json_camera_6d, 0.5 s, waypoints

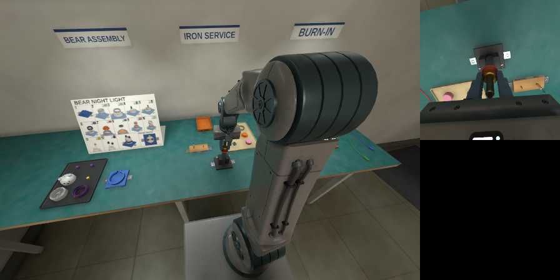R 71 33 673, 0 70 72, -100 4 -4, 25. Camera 642, 0 -70 -72
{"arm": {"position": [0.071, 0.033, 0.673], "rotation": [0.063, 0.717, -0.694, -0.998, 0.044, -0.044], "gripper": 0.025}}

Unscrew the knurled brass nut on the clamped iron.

{"arm": {"position": [0.071, 0.034, 0.672], "rotation": [0.959, 0.203, -0.196, -0.283, 0.689, -0.667], "gripper": 0.000}}
